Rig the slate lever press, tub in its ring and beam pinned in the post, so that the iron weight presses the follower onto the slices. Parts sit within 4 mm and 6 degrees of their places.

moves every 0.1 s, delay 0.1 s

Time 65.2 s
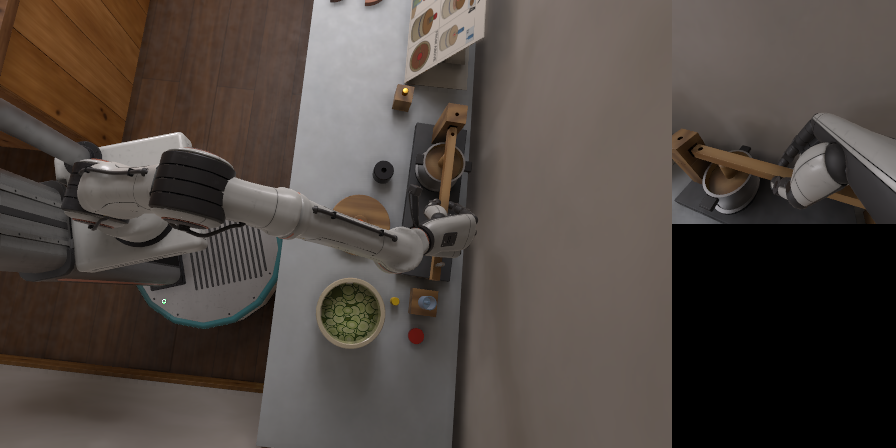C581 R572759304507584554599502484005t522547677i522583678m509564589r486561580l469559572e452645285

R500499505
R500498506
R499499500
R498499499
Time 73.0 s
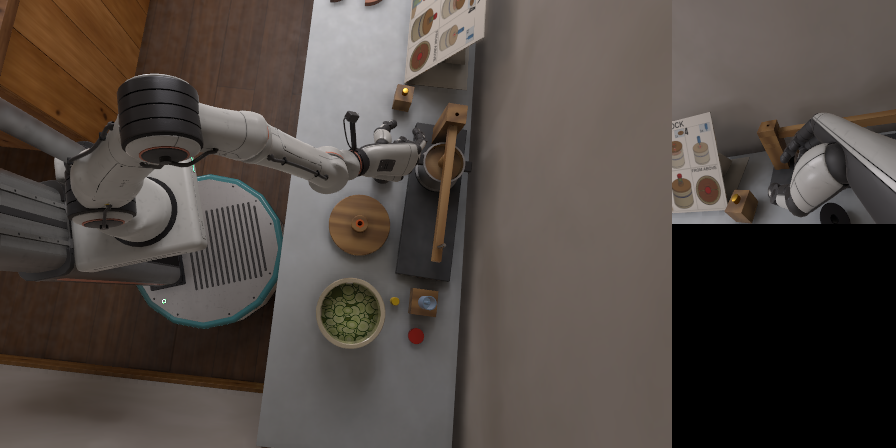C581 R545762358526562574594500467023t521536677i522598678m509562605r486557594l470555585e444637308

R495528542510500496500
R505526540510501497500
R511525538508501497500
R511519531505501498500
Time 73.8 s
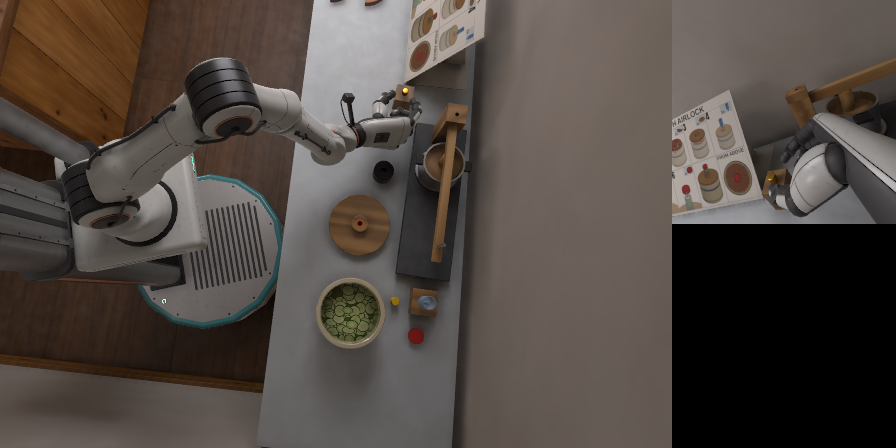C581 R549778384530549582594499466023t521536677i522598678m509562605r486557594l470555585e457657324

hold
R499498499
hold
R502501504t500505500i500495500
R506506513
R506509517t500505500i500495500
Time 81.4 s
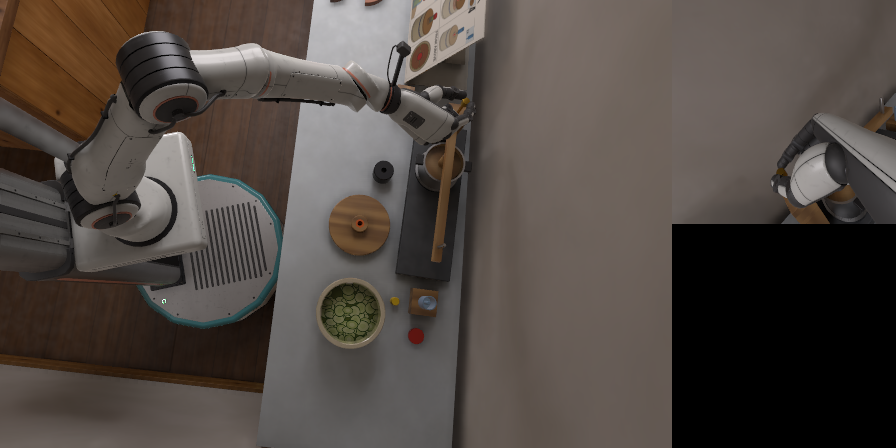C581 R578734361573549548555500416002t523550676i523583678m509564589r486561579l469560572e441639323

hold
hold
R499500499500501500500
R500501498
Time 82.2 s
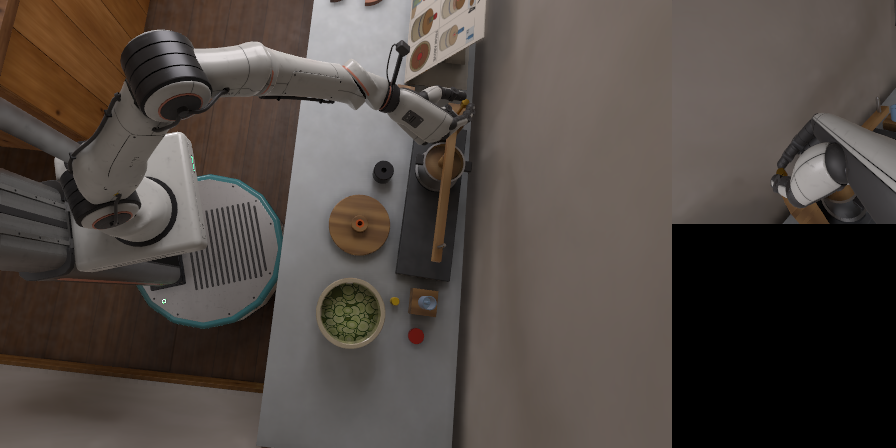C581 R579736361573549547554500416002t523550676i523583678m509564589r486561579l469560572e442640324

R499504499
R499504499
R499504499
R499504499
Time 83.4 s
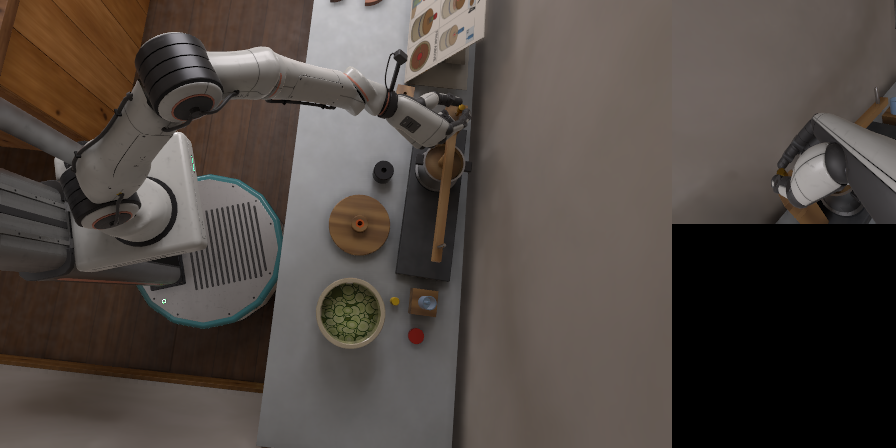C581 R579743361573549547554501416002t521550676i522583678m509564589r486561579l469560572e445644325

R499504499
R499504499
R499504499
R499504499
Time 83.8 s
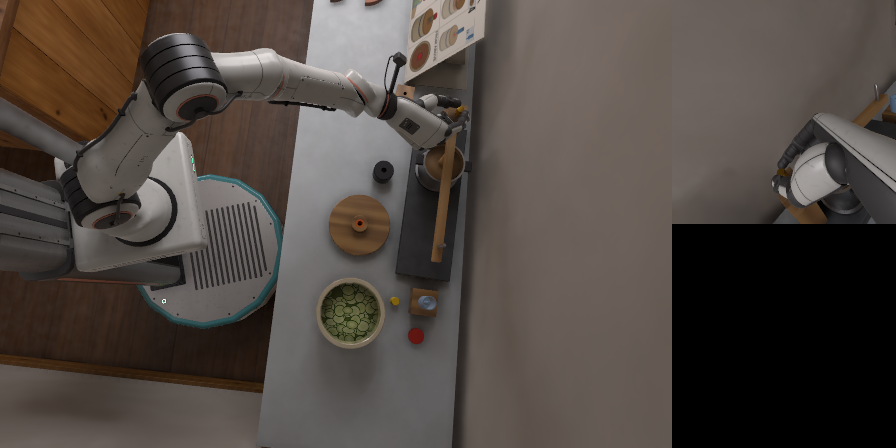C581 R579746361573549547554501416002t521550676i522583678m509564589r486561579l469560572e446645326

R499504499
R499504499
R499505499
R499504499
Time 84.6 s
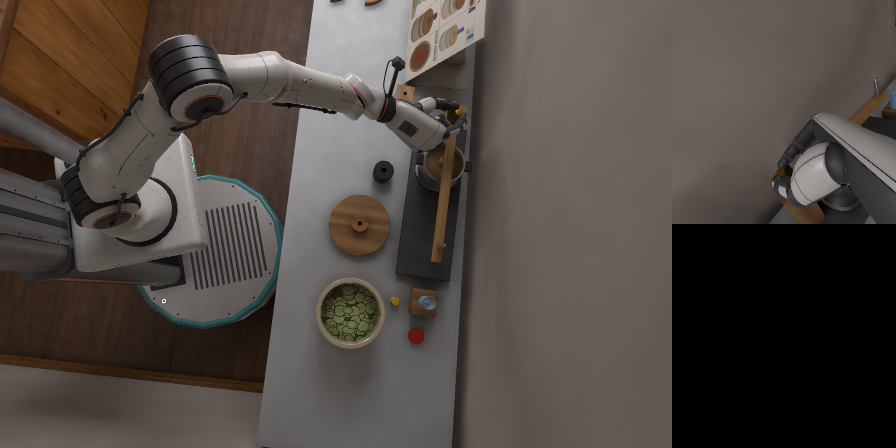C581 R579749361573549547554501416002t521550676i522583678m509564589r486561579l469560572e448647326

Rt500503499i500497499
Rt500499500i500501500
Rt500499500
Rt500498500i500502500
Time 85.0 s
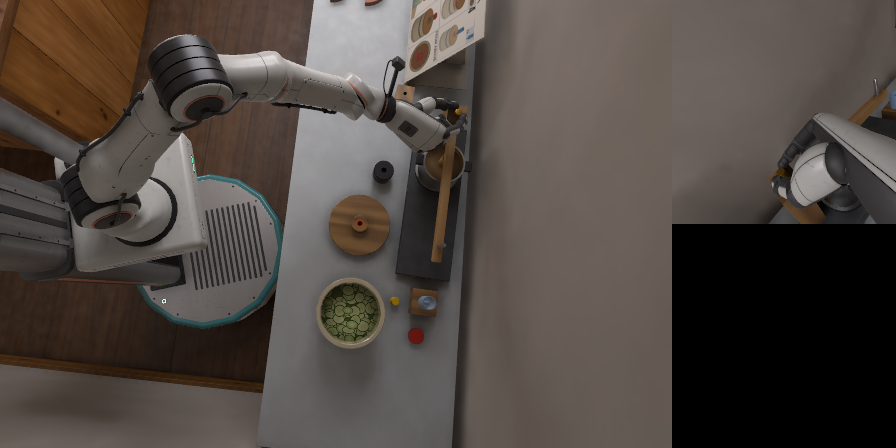C581 R579749361573549547554501416005t521548676i522584678m509564589r486561579l469560572e448647326

Rt500498500i500502500
Rt500494500i499506500m500499502r500499502l500499502
Rt500489500i499511500m500500503r500496504l500500504
Ri499510500m500498510r500498509l500498505
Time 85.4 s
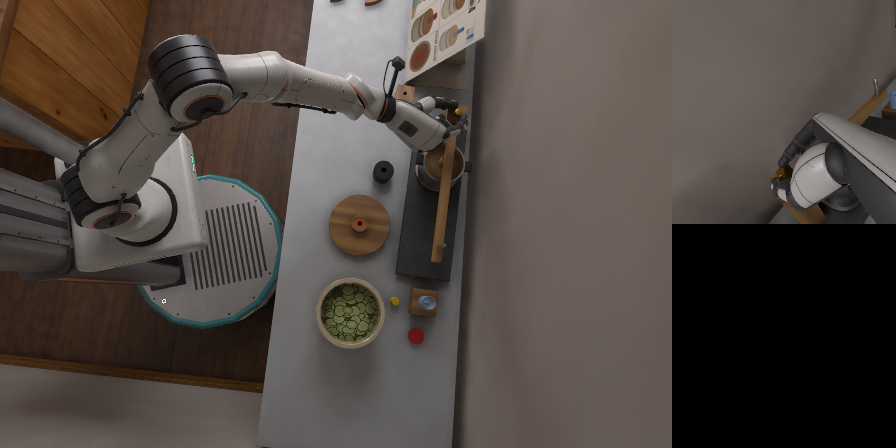C581 R579749361573549547554501416014t521542676i522591678m510563591r486559581l468559574e448647326

Rm500499506r500499506l501497508
Rm499499510r500500504l501498505
Rm499500508r500500503
Rr500500503l501500502
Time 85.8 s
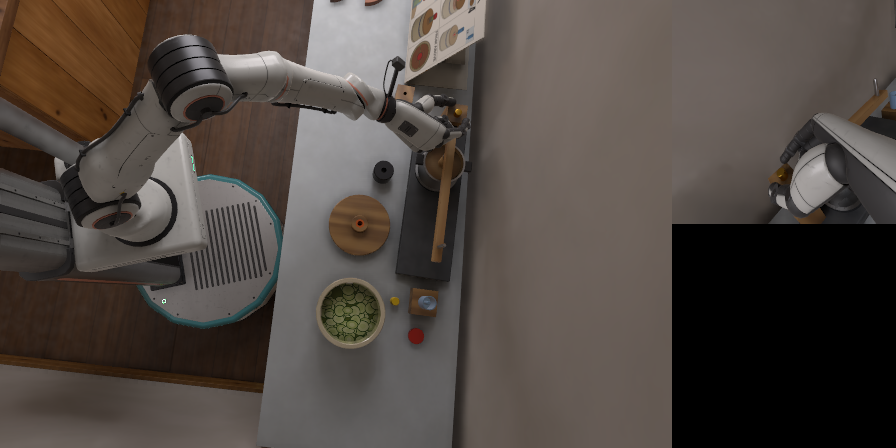C581 R579749361573549547554501416022t521536676i522598678m509562602r486557588l469557581e448647326

Rr500500503
Rr500500503l500500502
Rm500500501r500500503l500499502
hold
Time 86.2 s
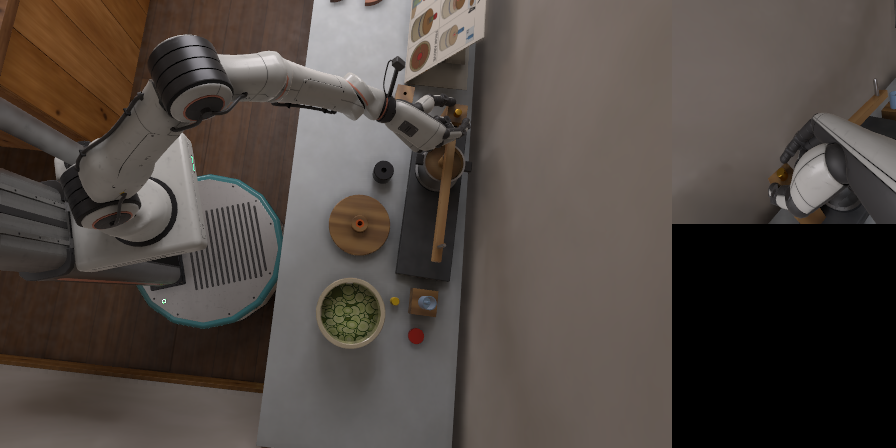C581 R579749361573549547554501416023t521536676i522598678m509562604r486557592l469557583e448647326

R499498498t500496501i500503500l501499501
R494489496t500490501i500509500
R488480492499501501500t500485500i500514500
R478476487497503504500t500483500i499517500
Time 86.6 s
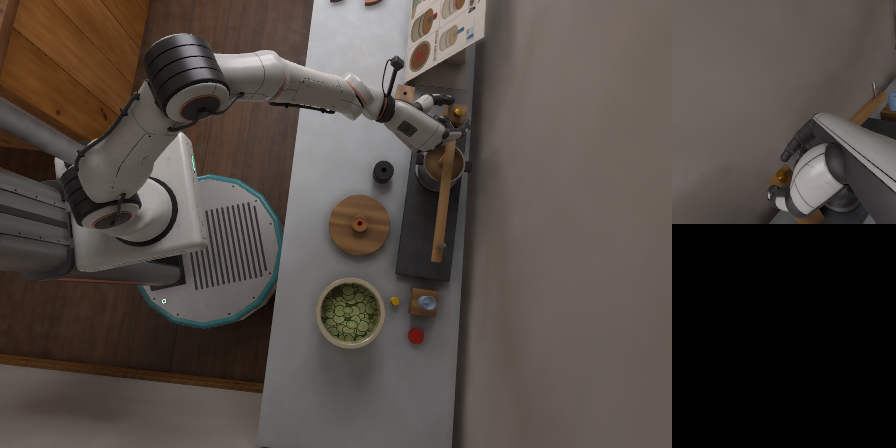C581 R576745359573549547553501415036t521527677i522606678m509562605r486557594l470555585e445643325

R468480482496504507500
R461487478496505507500i500506500
R458495476496504506500
R457504476497503505500
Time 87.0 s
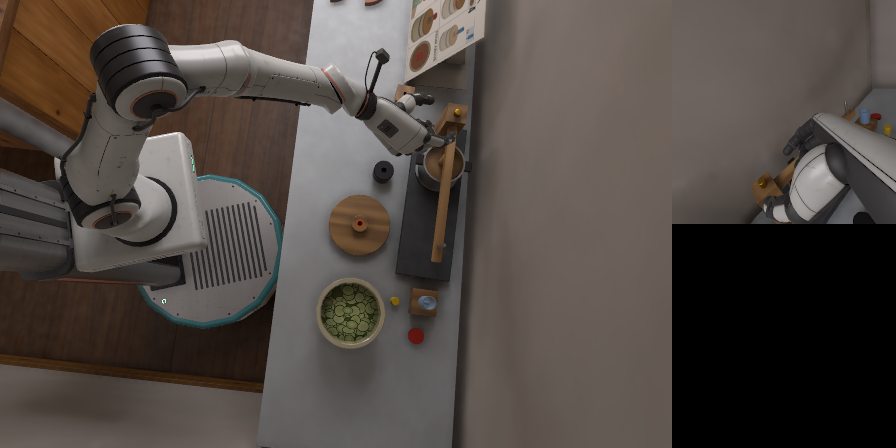C581 R562740352572558540548500412053t521515677i521618678m509562605r486557594l470555585e435634321

R456510475498502504500
R457516475498502504500
R460519477498501504500
R461524478498501503500
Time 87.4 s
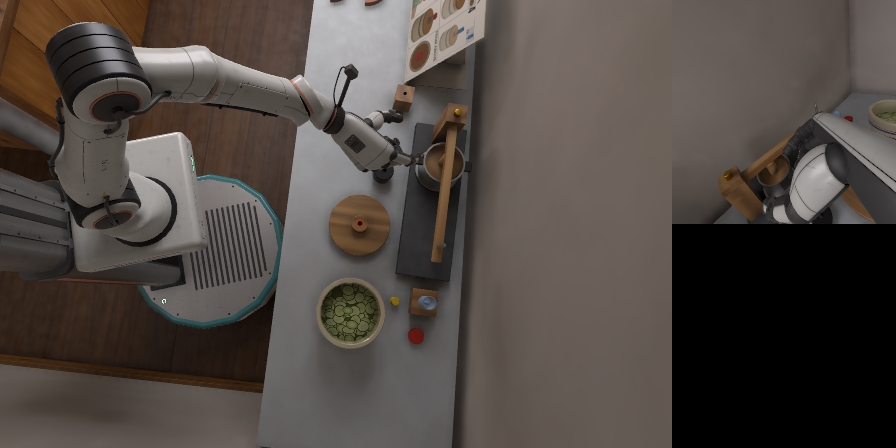C581 R541746340568564535546500411053t521515677i521618678m509562605r486557594l470555585e425626317

R463528479498501503500
R467534481498501504500
R474537483498501504500
R480544486498502504500
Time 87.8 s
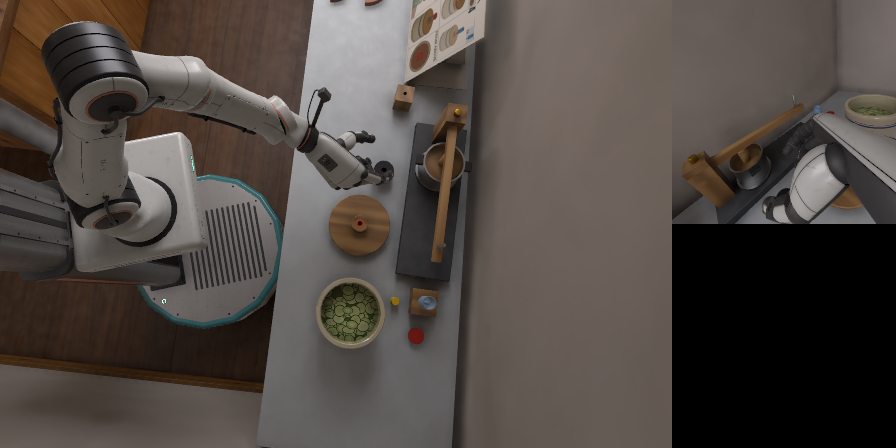C581 R528758333566567533545500410053t521515677i521618678m509562605r486557594l470555585e425627317

R489545491497502505500
R499542498497503505500
R509535503498503505500
R513527505
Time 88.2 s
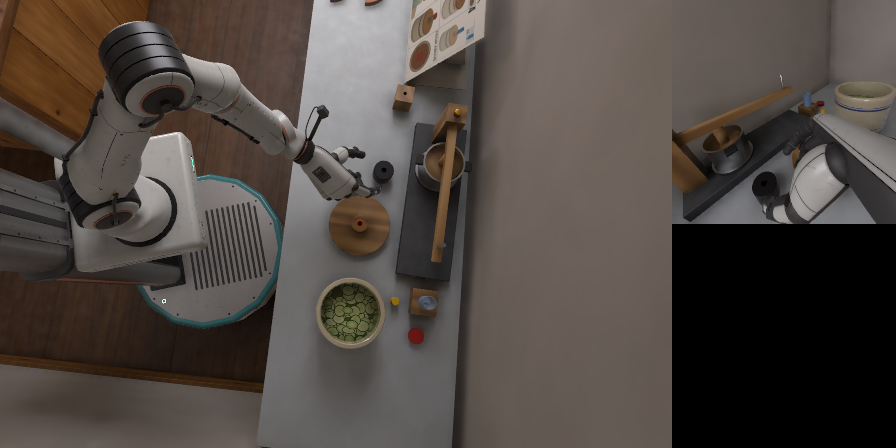C581 R526779331562573528541500409053t521515677i521618678m509562605r486557594l470555585e439638326

R514520505
R508511503
R502502501
hold
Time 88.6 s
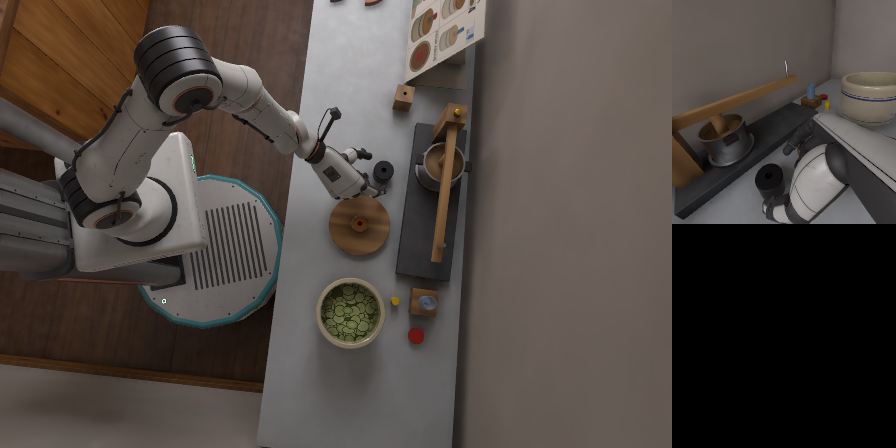C581 R530786332562574527541500409053t521515677i521618678m509562605r486557594l470555585e444644328

hold
R505506502499500500500
R511513505t500505500i500497500
R512514505t500507500i500495500
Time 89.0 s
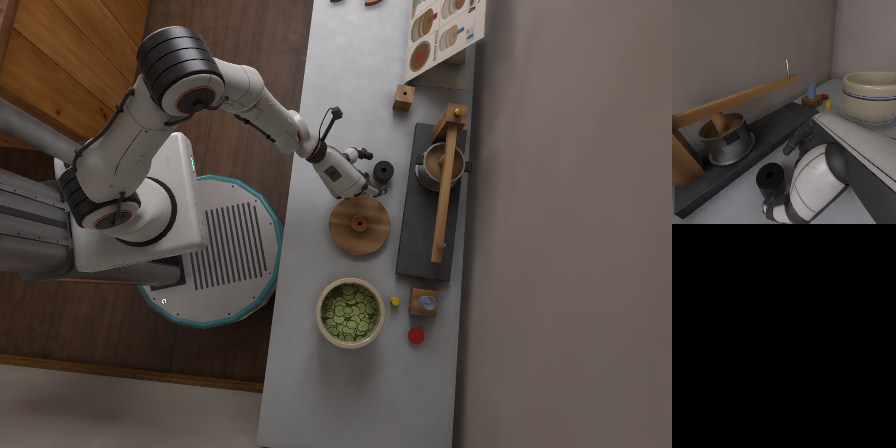C581 R532787333561574527541499409053t521515677i521618678m509562605r486557594l470555585e445645328

R508509503
R506507502t501504500i500495500
R505506502t500503500i500496500
R503504501t501513498i501486498m500500497r500500497l500501497
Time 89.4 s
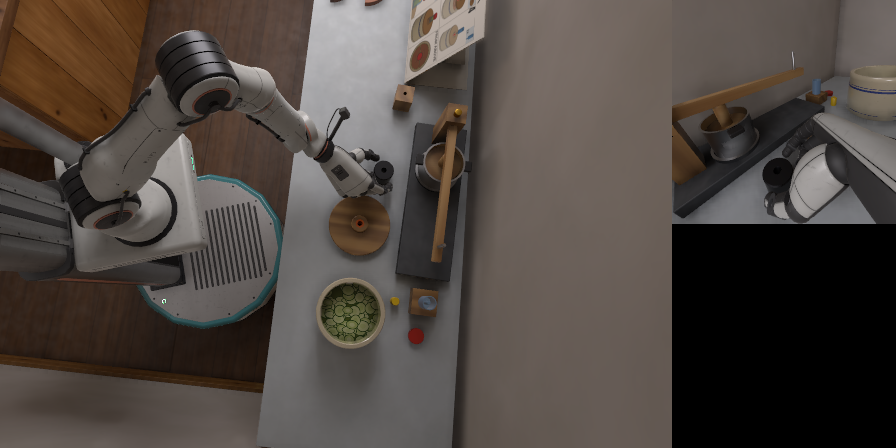C581 R536793335561574526541499409042t521523677i521611678m509562605r486557594l470555585e450651331

Rt500503500i500496500m500500501r500500501l501500500
Rt500505500i500494500m500500501r500500501l500500501
Rt500503500
Rt501516497i501485497m500500497r500500497l500500498
Rt502527494i503475494m500499495r500500496l501500496
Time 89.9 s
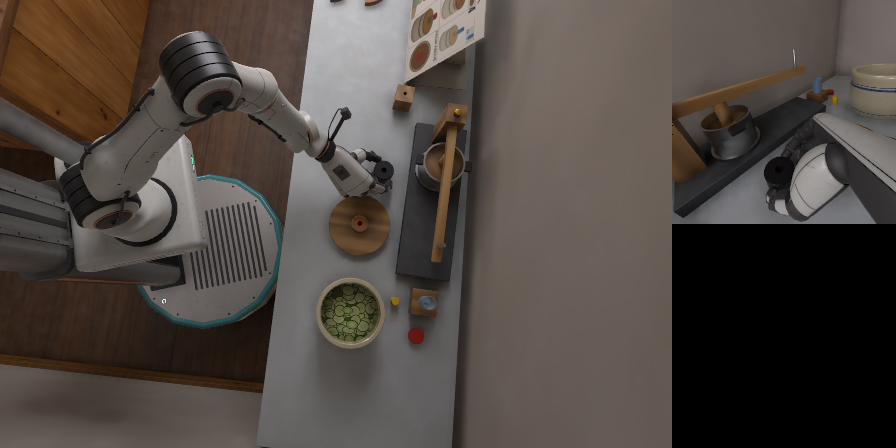C581 R537793335561574527541499409033t521528677i522603678m509561605r486557594l470556585e450652331

R499497499t502531492i503471492r500500496l501501496
R499487499t503533492i504469492m500500495r500500496l501501496
R500474498m500500495r500500496l501501496
R503461494r500501496
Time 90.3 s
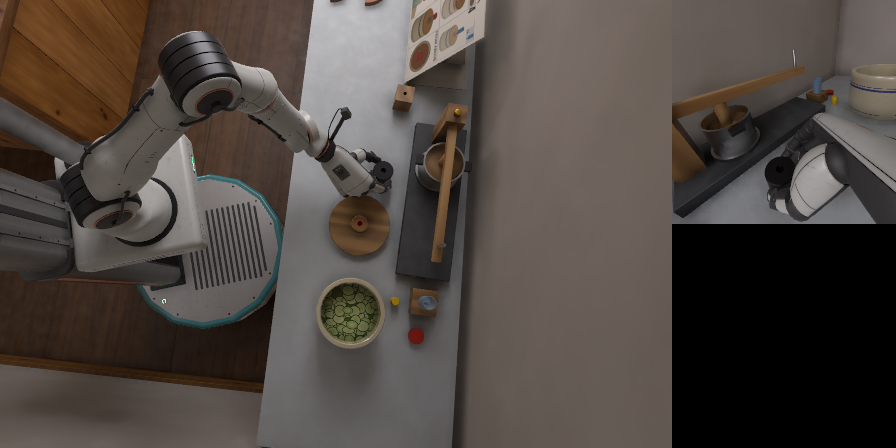C581 R536790335561574526541499409030t520530676i522601678m509561599r486557588l470557579e447648329

R506452489m500500496r500501496l500501497
R509450483500501500500m500500496r499501496l500501497
R512451479
R514454476500502500500m500501497r499501497l500501497
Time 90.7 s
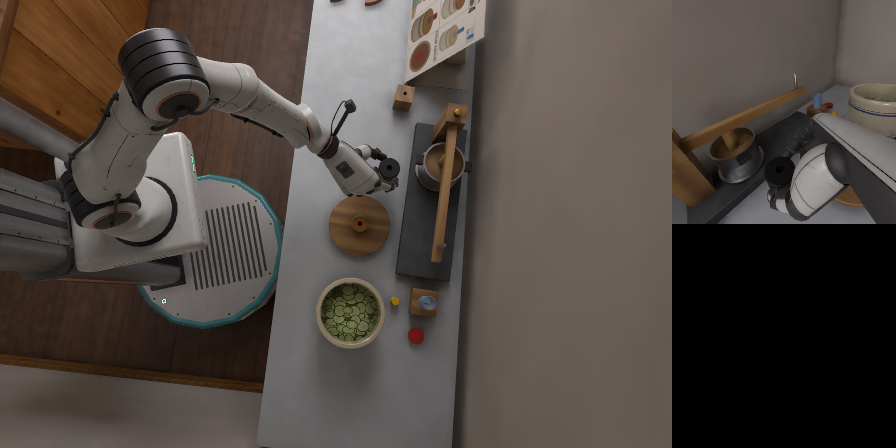C581 R539774331561575526540499408030t520530676i522601678m509561594r486558584l470558576e440638322

R515454475500503500500
R515456474500504501500t505532492m500502498r500502498l500501498
R516457473500505501500
R517459472499505500500t506532492m500502498r500502499
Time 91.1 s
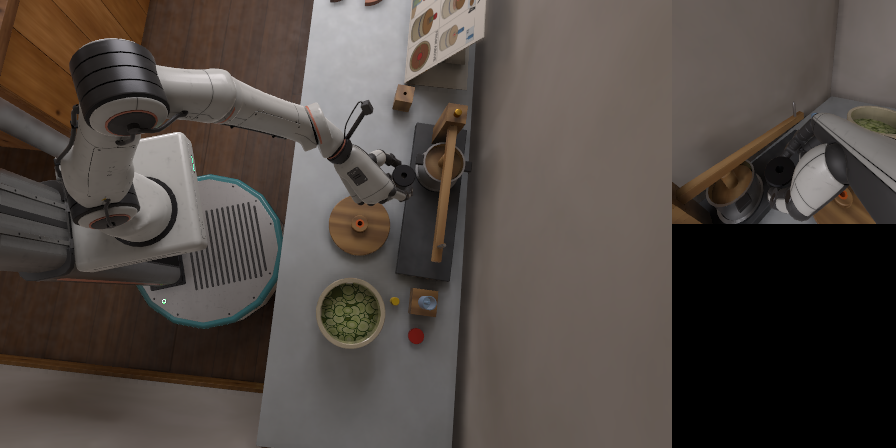C581 R547752318561576523535500407031t520530676i522601678m509563591r486559581l469559573e429627311

R518460470499505500500
R518462467499506500500
R518465465500505500500
R518470461
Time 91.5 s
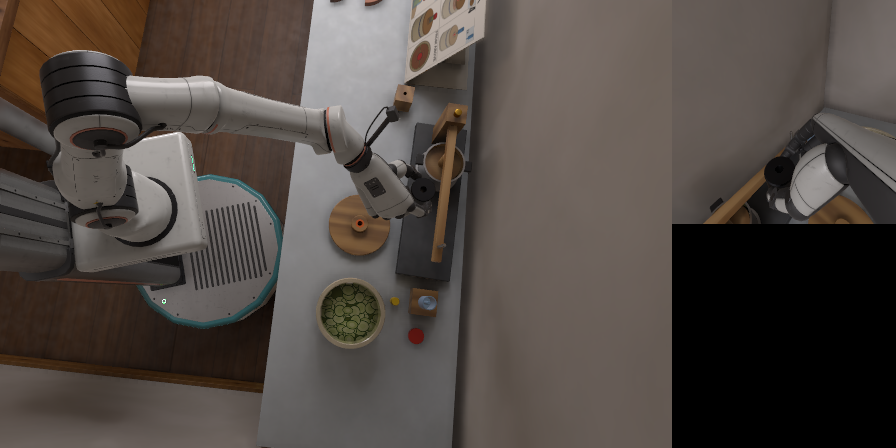C581 R555737304562577518528499404032t521530676i522601678m509564589r486561580l469559572e425624305

R518477458
R517488455500497498500
R516497454500494497500
R511507462500494497500
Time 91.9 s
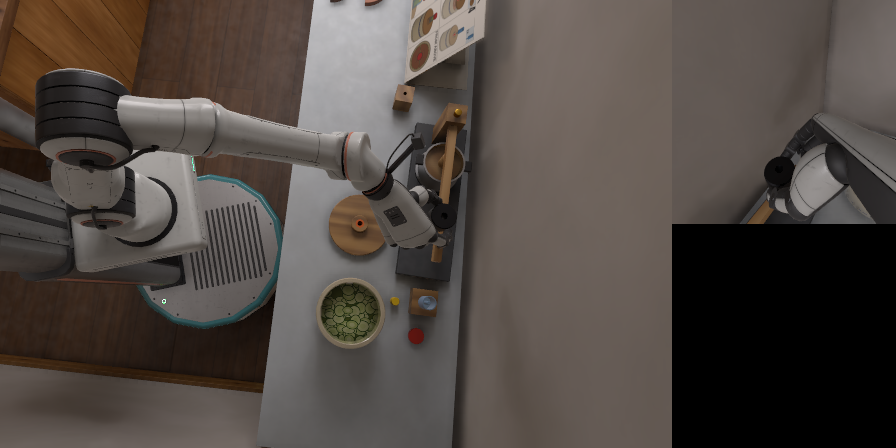C581 R563730285562576520531500405032t521530676i522601678m509564589r486561580l469559572e426624298

R506511475500496498500
R501508488500498498500
hold
hold
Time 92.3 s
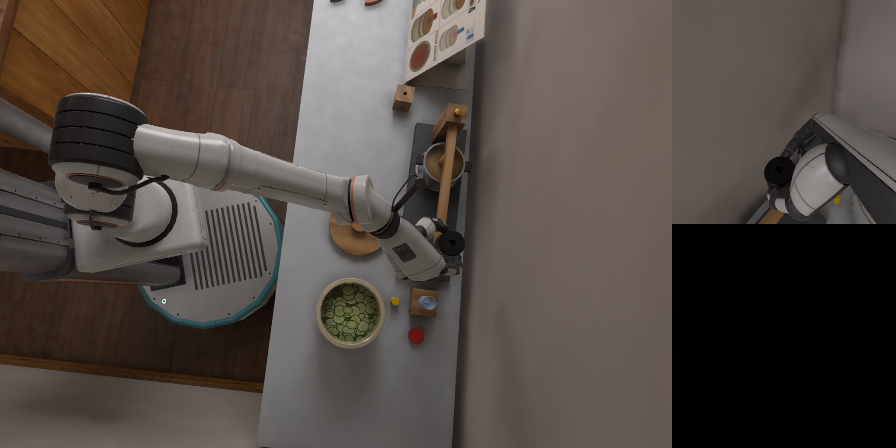C581 R566734276562575524536499407032t521530676i522601678m509564589r486561580l469559572e429626294

hold
hold
hold
R498498501
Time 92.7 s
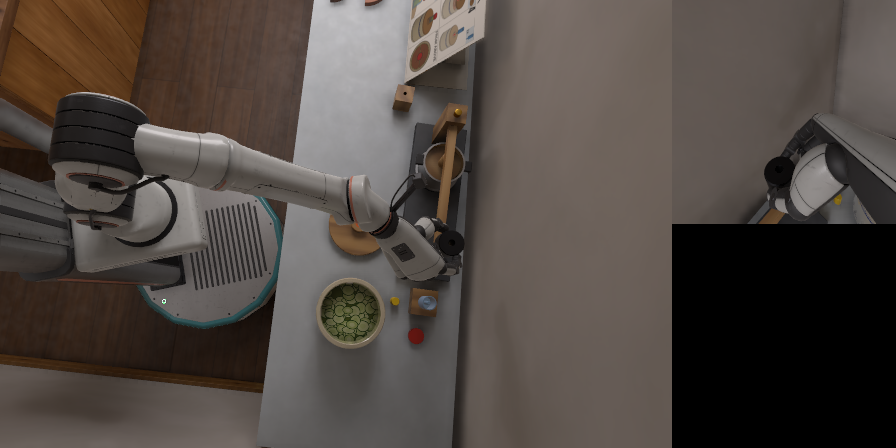C581 R566734276563574523536499407032t521530676i522601678m509564589r486561580l469559572e429626295

hold
R498498501
R498498500
hold
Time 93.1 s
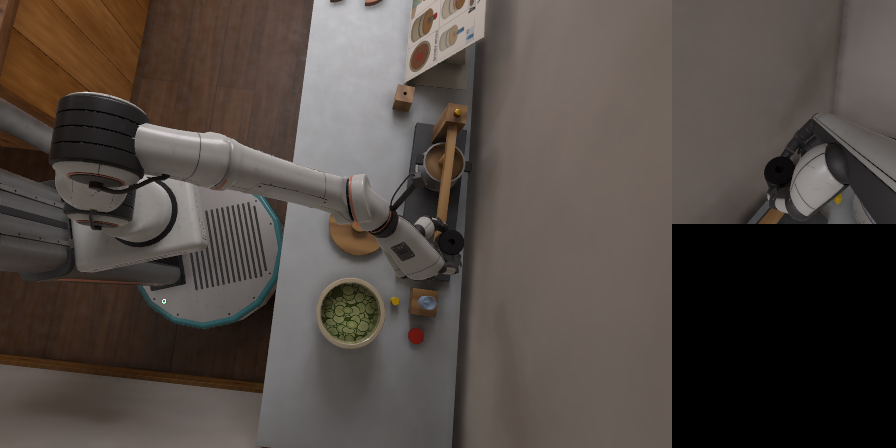C581 R566734277563574523536499407032t521530676i522601678m509564589r486561580l469559572e429626295

hold
hold
R498499500
R498500500
R497501500
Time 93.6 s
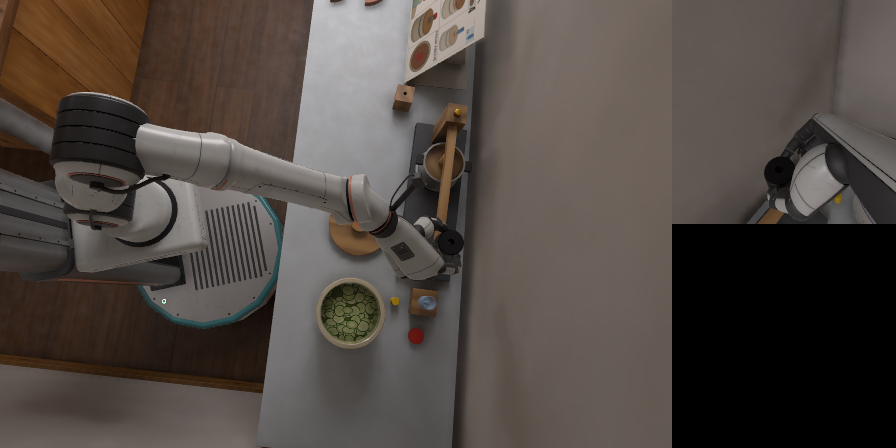C581 R566735277563574523536499407032t521530676i522601678m509564589r486561580l469559572e429626295

R498501499
R498502499
R499502500
R498503500
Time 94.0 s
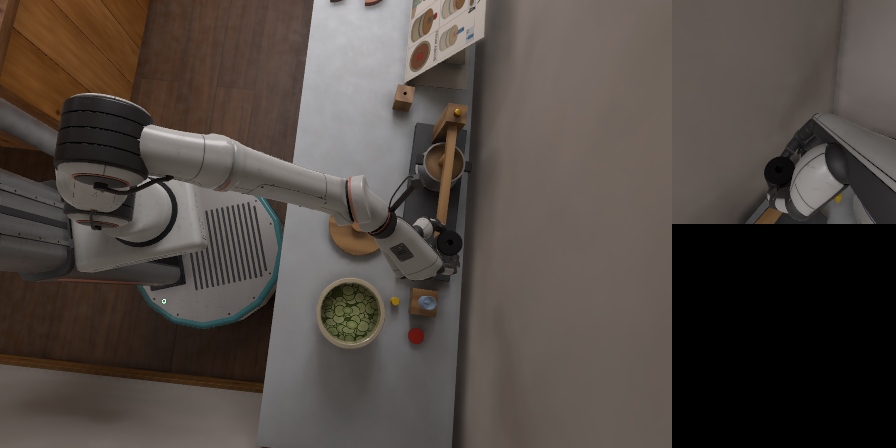C581 R566737277563574523536499407032t521530676i522601678m509564589r486561580l469559572e430627295

R498503500
R498502500
R498502500
R498503500
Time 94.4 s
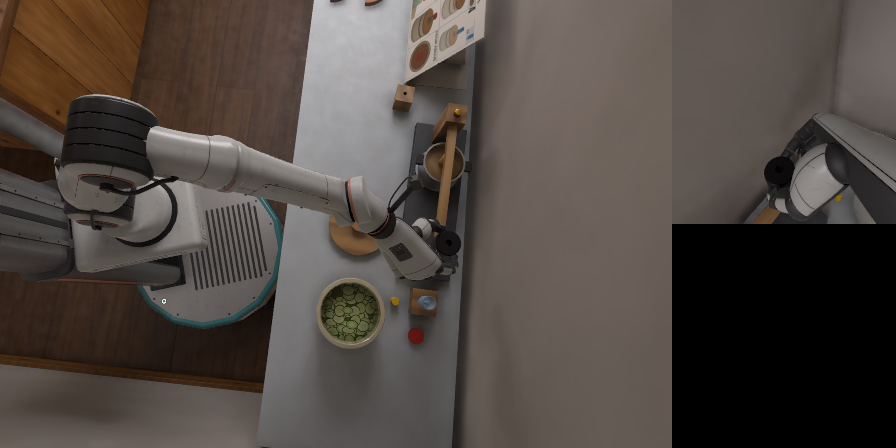C581 R566739277563574523536499407032t521530676i522601678m509564589r486561580l469559572e432627295

R499503500t506533491r500501499
R499502500
R498502500
R498503500
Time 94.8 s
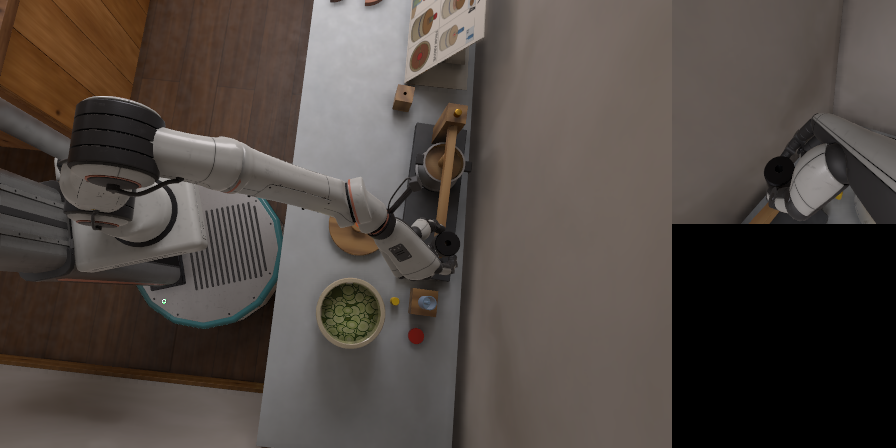C581 R566742277563574523536499407031t523530676i522602678m509564589r486561579l469559572e433628295

R498503500
R499502500
R498502500
R498503500
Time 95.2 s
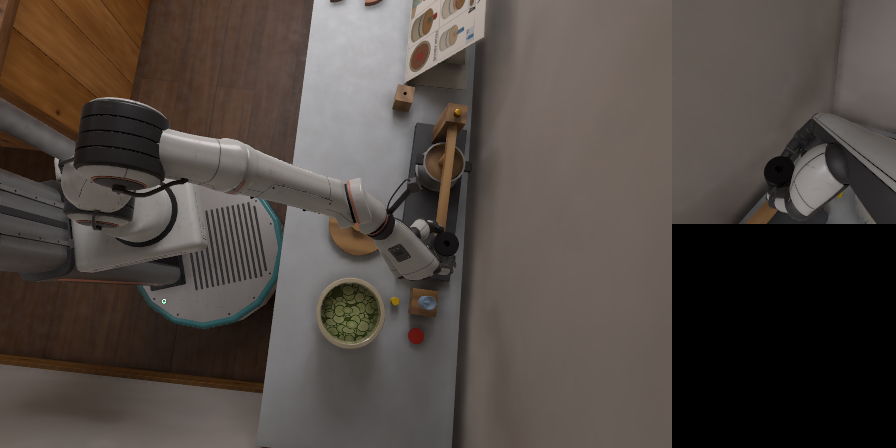C581 R566744277563574523536499407031t523530676i522602678m509564589r486561579l469559572e435629295

R498503500
R499502500t504532492i503469491
R499502500
R498502500
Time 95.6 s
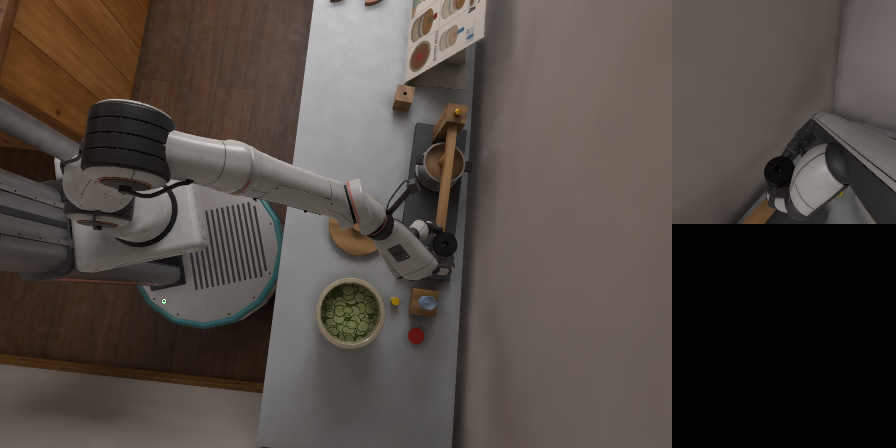C581 R566747277563574523536499407031t523530676i520601678m509564589r486561579l469559572e436630295

R498503500
R498503500
R499503500
R499503500
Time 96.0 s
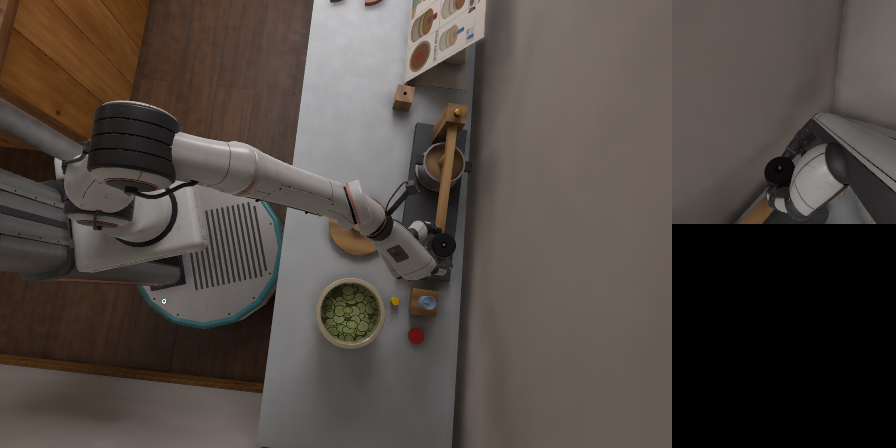C581 R566749277563574523536499407031t523530676i520601678m509564589r486561579l469559572e437631295

R498503500t503532492
R498502500
R498502500
R499497500
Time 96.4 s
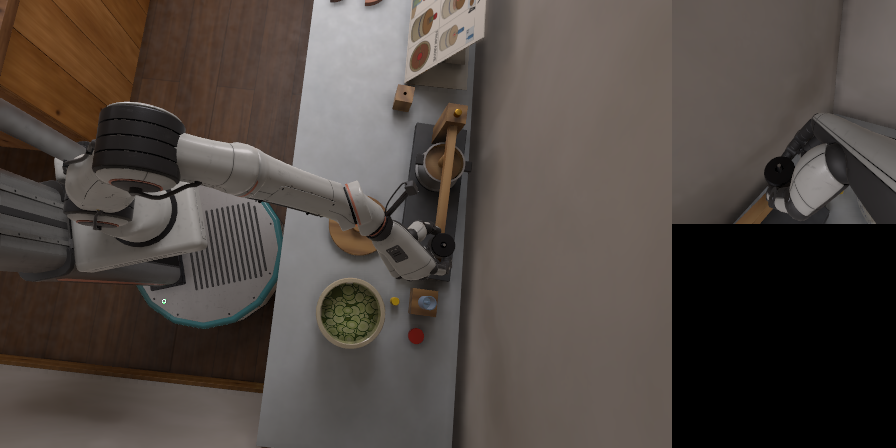C581 R566750277563574523536498407031t523530677i520601678m509564589r486561579l469559572e439632295

R498497500
hold
Rt502532492
hold
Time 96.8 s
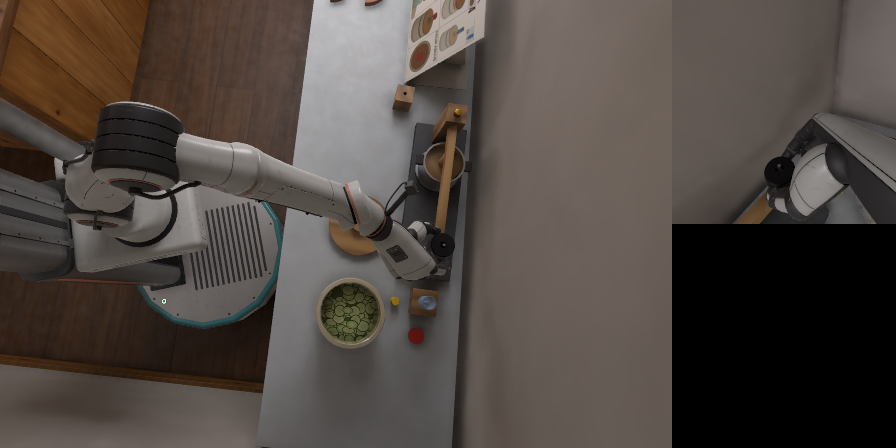C581 R566750277563574523536499407032t522530677i520601678m509564589r486561579l469559572e438631295

hold
R500500500500500500500t502529493i505472493
Rt501513498i502487498
R499499500t500499500i499500500
R498499500t500499500i499501500
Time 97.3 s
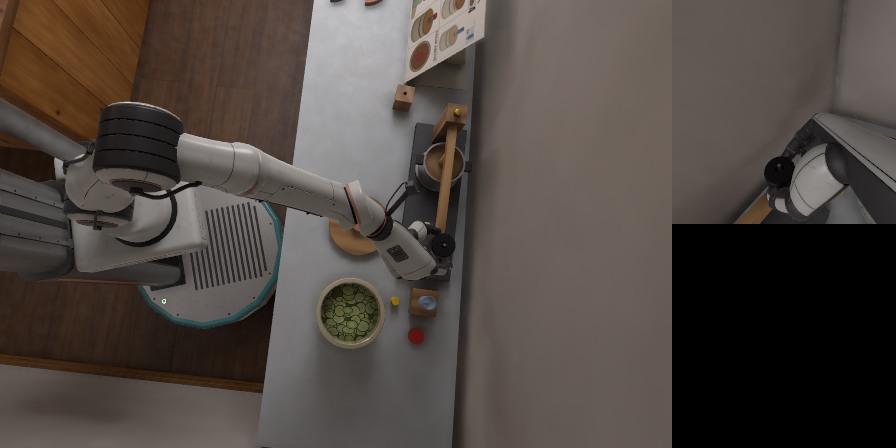C581 R566750277563574523536498407032t522530677i521602678m509564589r486561579l469559572e439632295

Rt500499500i500501500
Rt500499500i500502500
Rt500497500i500503500
Rt500490500i501510500m500498507r500497504l501498505
Ri501510500m500497510r500496506l500498504
Rt500494500i501507500m500497511r500499507l501497508
